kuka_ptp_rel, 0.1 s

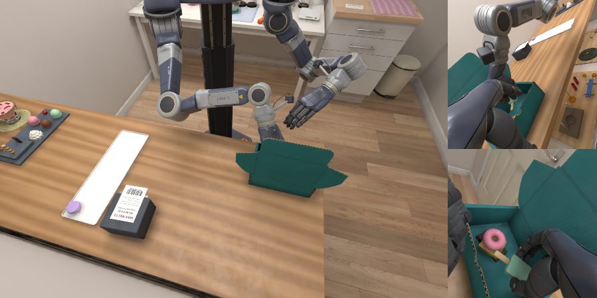R joints -1 60 -66 79 24 -80 53, 538 99 84, 3 1 -100, 97 25 3, 31, tips 15 22 124, 24 69 126, 6 68 125, -10 41 61, -22 40 55. L joints 73 43 -57 104 89 -93 -51, 418 222 134, 10 -26 -96, -35 89 -27, 96, tips 15 12 123, 21 -106 124, 4 -106 125, -13 -107 122, -28 -104 102. Torso joints 589. Base. Camera 918 -142 712, -58 9 -81, 18 98 -1

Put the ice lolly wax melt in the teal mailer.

R: PTP_REL {A1 -0.14, A2 -1.19, A3 -0.41, A4 -1.33, A5 -0.54, A6 1.59, A7 -0.30}
R: GRIP(16.0)
